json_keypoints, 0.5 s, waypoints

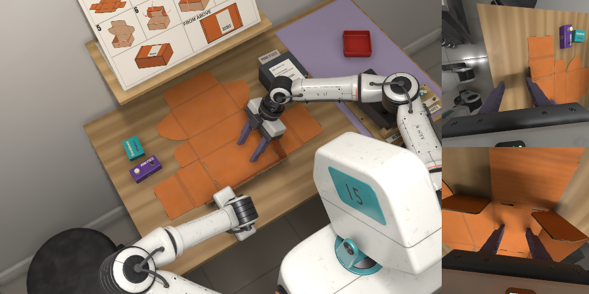R 537 -24 19, -1 44 -90, -100 -2 0, 60. L 367 151 90, 35 1 -94, 94 2 35, 60. Base. Camera -44 313 1341, 43 -18 -89, -51 -86 -7
{"right": {"points": [537.7, -76.3, 126.5, 576.6, -22.9, 18.6, 496.9, -24.7, 18.5]}, "left": {"points": [324.6, 150.4, 202.3, 404.2, 152.3, 103.9, 329.0, 150.7, 75.8]}, "base": [0.0, 0.0, 0.000]}

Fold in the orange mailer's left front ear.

{"right": {"points": [537.6, -75.6, 109.3, 576.5, -23.7, 0.8, 497.0, -25.4, 0.6]}, "left": {"points": [323.6, 149.1, 192.4, 402.2, 150.8, 93.3, 326.8, 149.2, 65.9]}, "base": [0.0, 0.1, 0.000]}
